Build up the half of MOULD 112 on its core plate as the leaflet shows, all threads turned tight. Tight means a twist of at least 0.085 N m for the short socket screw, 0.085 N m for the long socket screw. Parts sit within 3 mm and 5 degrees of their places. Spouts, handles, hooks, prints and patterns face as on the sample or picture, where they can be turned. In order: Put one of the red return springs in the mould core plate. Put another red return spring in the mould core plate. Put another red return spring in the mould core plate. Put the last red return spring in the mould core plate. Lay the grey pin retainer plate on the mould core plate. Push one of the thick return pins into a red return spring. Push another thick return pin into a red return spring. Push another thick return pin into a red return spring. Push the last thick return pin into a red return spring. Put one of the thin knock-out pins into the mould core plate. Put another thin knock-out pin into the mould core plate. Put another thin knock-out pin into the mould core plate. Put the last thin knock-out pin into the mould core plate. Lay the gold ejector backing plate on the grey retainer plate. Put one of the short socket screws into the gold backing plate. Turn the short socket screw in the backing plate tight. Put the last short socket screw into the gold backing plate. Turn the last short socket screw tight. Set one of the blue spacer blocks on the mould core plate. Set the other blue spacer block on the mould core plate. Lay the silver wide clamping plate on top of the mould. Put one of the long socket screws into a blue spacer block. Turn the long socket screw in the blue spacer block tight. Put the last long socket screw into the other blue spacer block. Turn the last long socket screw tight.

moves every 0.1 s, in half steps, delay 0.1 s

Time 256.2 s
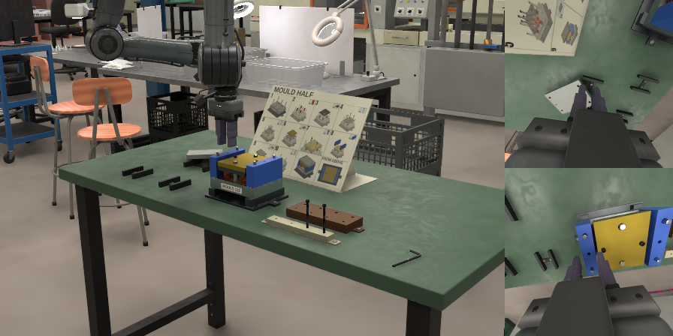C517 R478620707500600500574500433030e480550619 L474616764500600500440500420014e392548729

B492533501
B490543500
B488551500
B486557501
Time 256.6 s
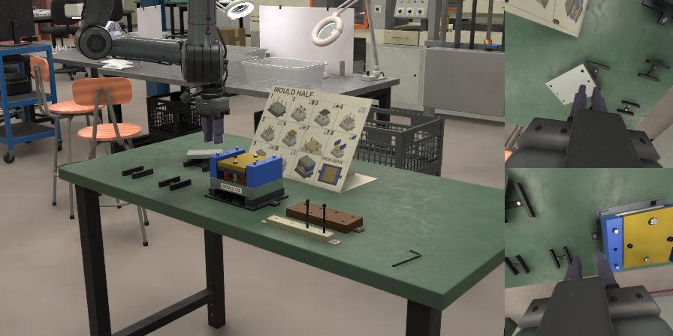C517 R466620718500600500574500433030e470550629 L462616775500600500440500420014e382548738

B485560501
B484562501
B484561501
B486558501
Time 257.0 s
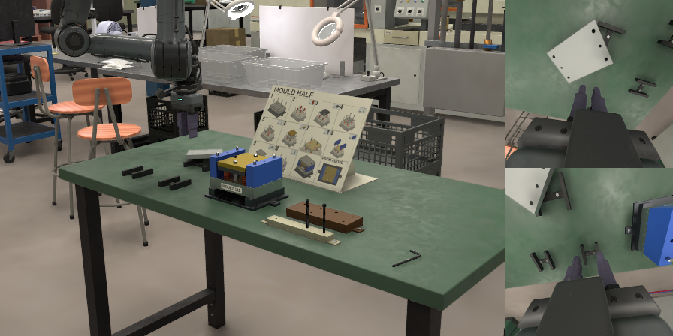C517 R446620738500600500574500433030e450550647 L441616795500600500441500419014e362548756

B487553500
B489547500
B491538501
B493528501
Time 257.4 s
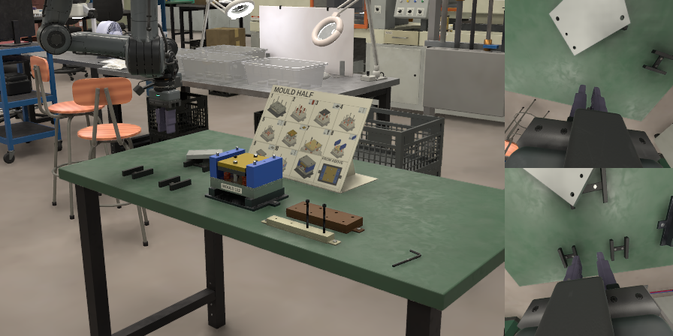C517 R428620754500600500574500433030e432550664 L423616811500600500441500419014e343548773

B495517500
hold
hold
hold
